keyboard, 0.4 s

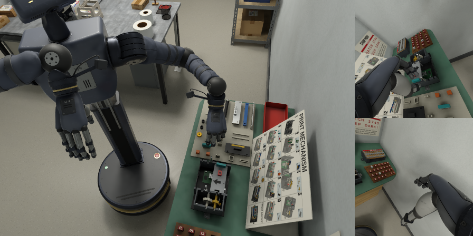R -284 544 374, 0 100 0, 22 0 -98, 96, tips 15 -12 123, 21 106 124, 4 106 125, -13 107 122, -28 104 102. L 71 844 540, -4 99 -10, 5 10 99, 18, tips 16 -30 124, 23 -63 126, 6 -63 125, -10 -41 66, -21 -39 60. Base. Camera 1020, -6 79 62, 100 8 0

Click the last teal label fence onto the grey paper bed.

L> a6 r15 w45 e7 l2 x1
